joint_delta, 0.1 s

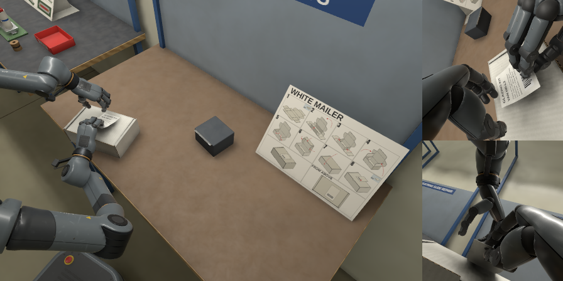R joints 30 45 -76 100 -79 -55 135, 536 6 984, 80 40 -45, 46 8 88, 0, tips 17 39 123, 24 51 124, 6 51 125, -13 51 120. L joints 65 53 -71 105 62 -54 5, 607 59 993, 15 23 -96, -47 87 13, 42, tips 16 -17 123, 26 -76 125, 6 -76 124, -15 -76 121. Torso joints 727. Base. Camera 113 -755 1811, 54 31 -78, 50 -87 0

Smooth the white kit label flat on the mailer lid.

R500500500500500500499500t501508497i499493497m500496498r500500500 L505466485476484507512500t500500500i500501500m500500500r500501500 B500500500
